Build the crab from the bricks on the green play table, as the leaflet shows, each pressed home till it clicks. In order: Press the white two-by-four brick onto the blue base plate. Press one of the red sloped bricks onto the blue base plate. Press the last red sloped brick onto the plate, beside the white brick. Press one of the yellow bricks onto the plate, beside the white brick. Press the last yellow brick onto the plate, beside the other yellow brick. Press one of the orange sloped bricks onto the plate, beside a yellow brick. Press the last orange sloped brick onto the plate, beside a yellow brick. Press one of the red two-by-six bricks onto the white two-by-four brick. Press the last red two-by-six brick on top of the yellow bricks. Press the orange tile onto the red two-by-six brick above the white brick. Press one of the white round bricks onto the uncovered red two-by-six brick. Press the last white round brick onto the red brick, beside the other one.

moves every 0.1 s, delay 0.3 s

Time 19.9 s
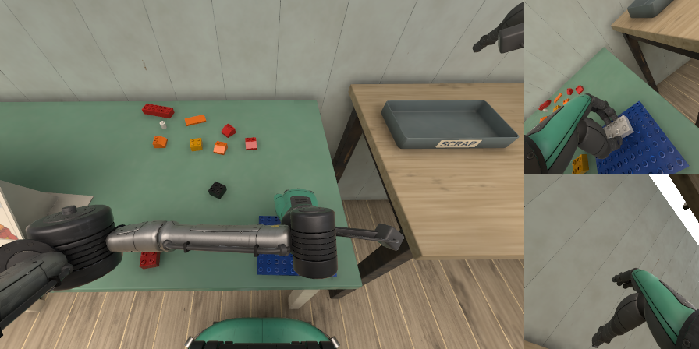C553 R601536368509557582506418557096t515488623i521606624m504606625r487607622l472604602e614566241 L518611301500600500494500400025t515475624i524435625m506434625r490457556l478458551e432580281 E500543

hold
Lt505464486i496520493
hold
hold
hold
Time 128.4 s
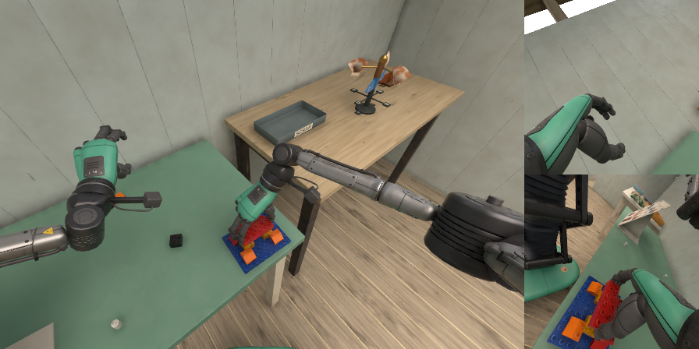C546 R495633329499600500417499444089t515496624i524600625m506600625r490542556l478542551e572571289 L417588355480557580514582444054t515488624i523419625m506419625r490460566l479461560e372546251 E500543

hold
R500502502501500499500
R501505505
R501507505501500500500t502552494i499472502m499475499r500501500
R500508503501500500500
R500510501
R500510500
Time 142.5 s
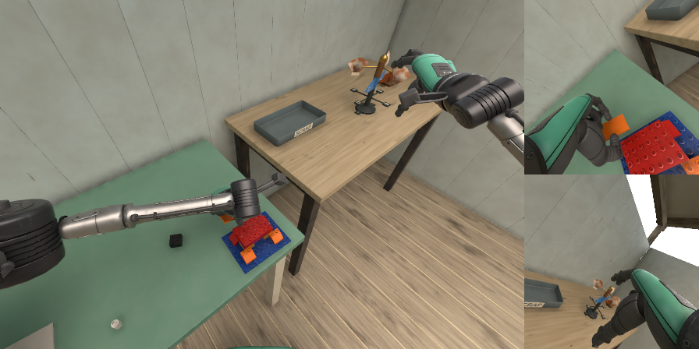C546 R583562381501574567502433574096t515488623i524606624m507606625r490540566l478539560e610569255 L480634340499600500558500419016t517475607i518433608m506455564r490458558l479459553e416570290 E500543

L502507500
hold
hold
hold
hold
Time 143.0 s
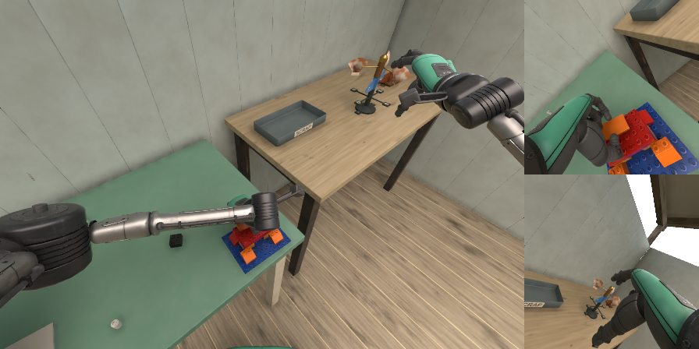C546 R583562381501574567502433574096t515488623i524606624m507606625r490540566l478539560e610569255 L488639338499600500556500417016t517475607i518433608m506455564r490458558l479459553e423573290 E500543

hold
hold
Lt501497498r499499500
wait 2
L501501501502498496500
L502501502504496493500
L503501503505495492500
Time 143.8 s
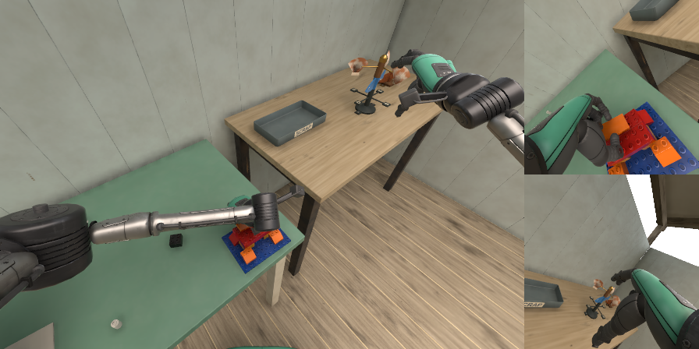C546 R583562381501574567502433574096t515488623i524606624m507606625r490540566l478539560e610569255 L488640338500600500556500417016t518475607i518433608m506455564r490458558l479459553e423573290 E500543

L503501503505496492500
L502502502
L500503500501499498500
L500504500
L500504500
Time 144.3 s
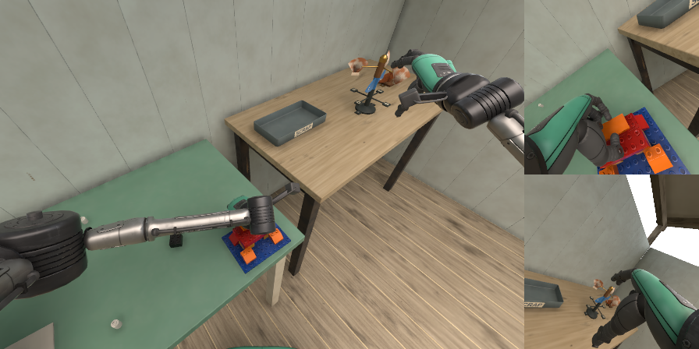C546 R583562381501574567502433574096t515488623i524606624m507606625r490540566l478539560e611569255 L490640339511599507561499421016t518475607i518433608m506455564r490458558l479459553e421575288 E500543

hold
L500501500
hold
hold
hold
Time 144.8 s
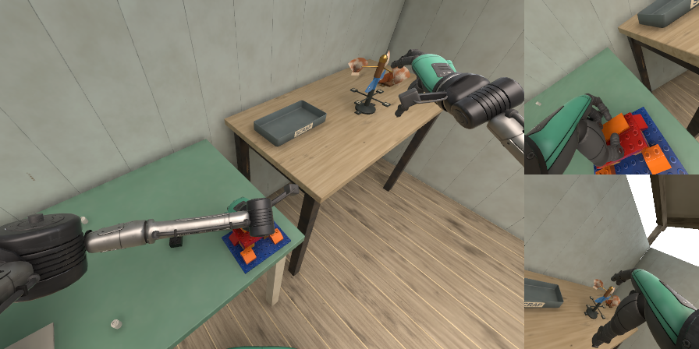C546 R583562381501574567502433574096t515488623i524606624m507606625r490540566l478539560e610569255 L490642339512599507561498421016t518475607i518433608m506455564r490458558l479459553e421576288 E500543

hold
hold
L499501499500506500500
L498501498500510500500
L498501499500508500500
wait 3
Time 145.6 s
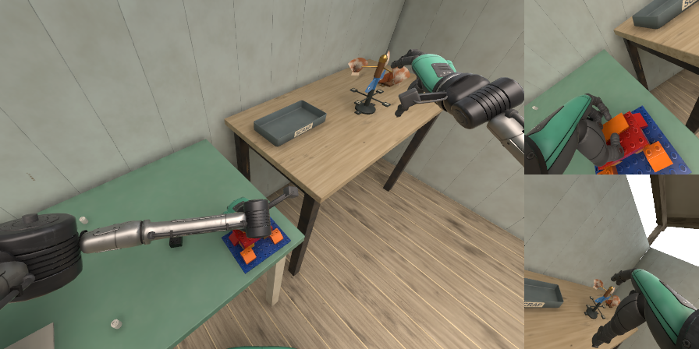C546 R583562381501574567502433574096t515488623i524606624m507606625r490540566l478539560e610569255 L490642339512599506556499417016t519475607i518433608m506455564r490458558l479459553e419575287 E500543

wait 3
L500501500t499499500i500503499
Lt500499500i500501500
Lt500501500i500499500
L500499500t500502500i500498500
L500497500t500503500i500497500
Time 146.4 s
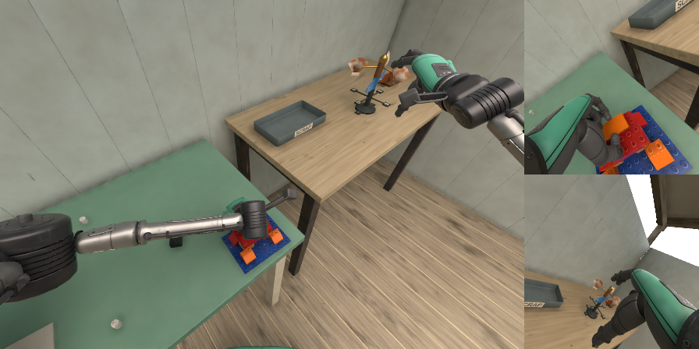C546 R583562381501574567502433574096t515488623i524606624m507606625r490540566l478539560e610569255 L490642339512599506553499415016t519475607i518433608m506455564r490458558l479459553e418575287 E500543

L500495500t500503500i500496500
L500495500t498506500i499492500m500501505r500500503l500501502
L500495500t498504499m500500506r500500504
Lm500500506r500500504l501502503
L499498500i499499499m500500505r500500503l501501503
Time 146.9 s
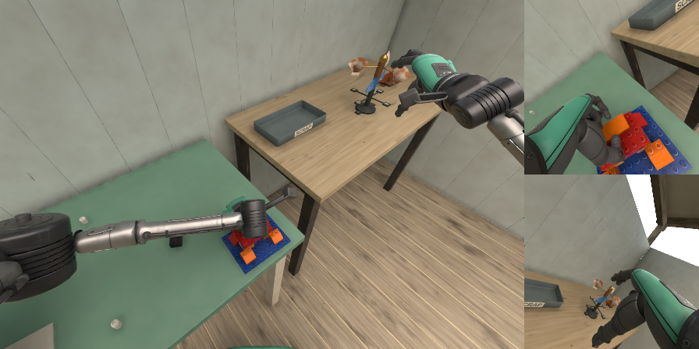C546 R583562381501574567502433574096t515488623i524606624m507606625r490540566l478539560e611569255 L490641339512599506553499415021t519479607i518429608m506456565r490458558l479459553e418575287 E500543

Ll501501503
Lr500500502
Lm500500501l500500502
hold
Lt499498500i500503500m500500501r500502502
L500500500t500492500i501508500l500500501
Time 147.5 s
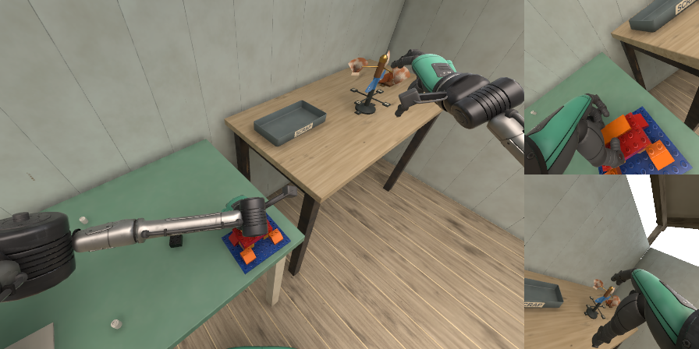C546 R583562381501574567502433574096t515488623i524606624m507606625r490540566l478539560e611569255 L489640339512599506553499415027t517482606i516424607m506456574r490458564l479461558e418574287 E500543

Lt501489500i501512500e501497502
Lt501490500i501512500
Lt501494500i501510500
Li501505500
L500500500t500496500i500503500
Lt500501499i501503499
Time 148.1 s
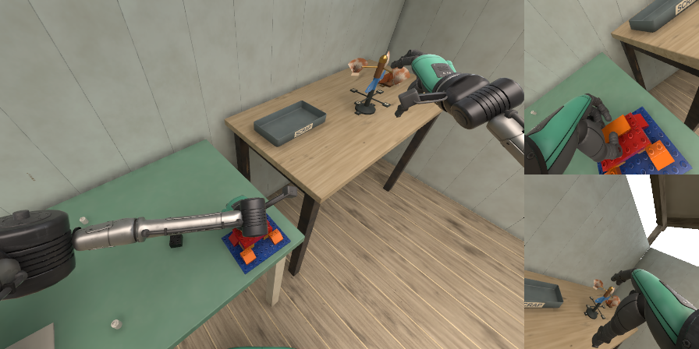C546 R583563381501574567502433574096t515488623i524606624m507606625r490540566l478539560e610569255 L489640339512599506553499415009t517471606i518437608m506456574r490460566l478461560e418574288 E500543

Lt501494496i502511495m500500498r500499498l501500498
Lt500498500i500501500m500501500r500499500l501500500
Lt500498501i499497502m500500501
Lt500497499i500501500m500499500r500501500l500500501
L500500500500500501500t500499501i500498501m500499500r500501500
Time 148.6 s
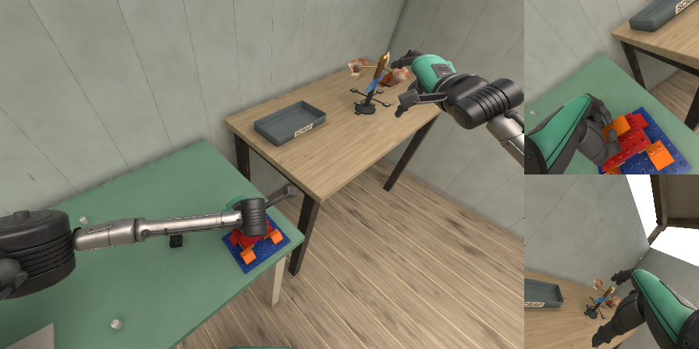C546 R583563381501574567502433574096t515488623i524606624m507606625r490540566l478539560e610569255 L490640339512599506553499415000t518466604i520446605m506456573r490460565l479461559e418574288 E500543

L501500498497500507500t500500501
L501500496494500512500i499497501
L502501496495500509500
L501502498
L500504499
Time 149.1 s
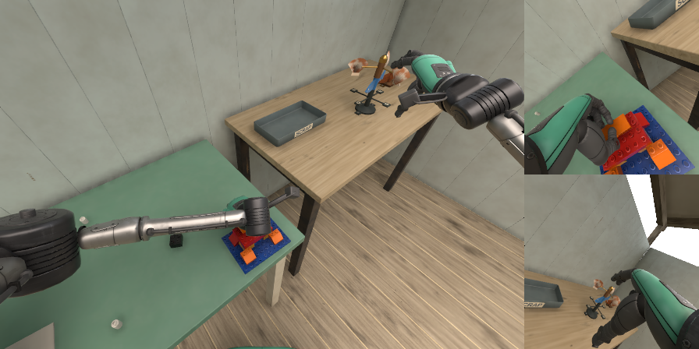C546 R583563381501574567502433574096t515488623i524606624m507606625r490540566l478539560e611569255 L490640338506600503553500415000t518464606i519442608m506456574r490460566l479461559e420574289 E500543

L499504500
L500505500
L500506500
L500508500i500499501
L500510500
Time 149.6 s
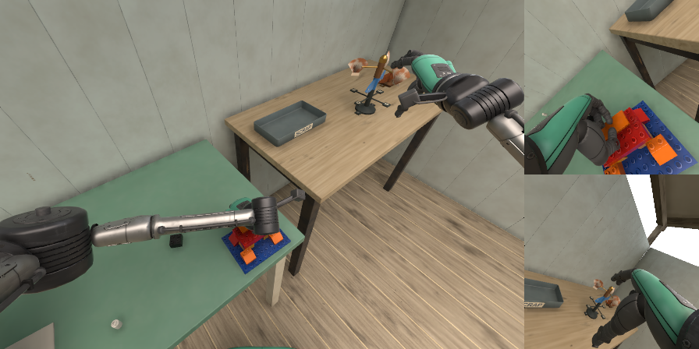C546 R583563381501574567502433574096t515488623i524606624m507606625r490540566l478539560e611569255 L490642338500600500553500415000t518464606i518442607m506456574r490460566l479461559e424574290 E500543

L500512500499500501500t500501501
L500513500t500501502i499498502
L499515499i499498503
L499515499t501500501i500499502
L499516499t501497500i500501501m500501498r500499498l500500498
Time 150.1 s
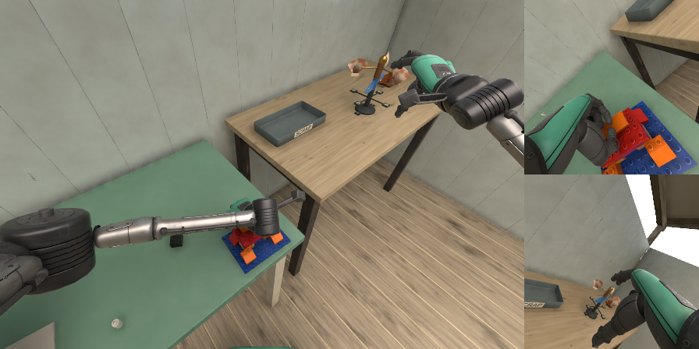C546 R583562381501574567502433574096t515488623i524606624m507606625r490540566l478539560e611569256 L490643339500600501554501416000t517464605i519443606m506456574r490460566l479461559e424575290 E500543

L499515499t501494499i500504500m500500497r500500497l501500497
L500509498t501494499i500505500m500500497r500500497
L500503498t501496500i500504501m500500497r500500497l501499497
L500497498i500502502m500500497r500500497e498496503
L500493498t501500501i500500502m500500497r500500497l500500498
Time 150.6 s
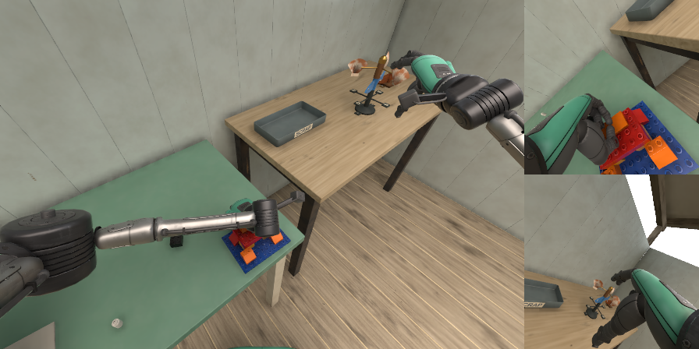C546 R583562381501574567502433574096t515488623i524606624m507606625r490540566l478539560e611569256 L490644339500600502554502416000t517460602i519445603m506456572r490460563l479461557e425575290 E500543

L500492499t500506503i499494503m500500502r500500502l500500502
L500492499r500501504
Li499496502l500500502
Lm500500502r500500502l500500502
Lm500500502r500499501
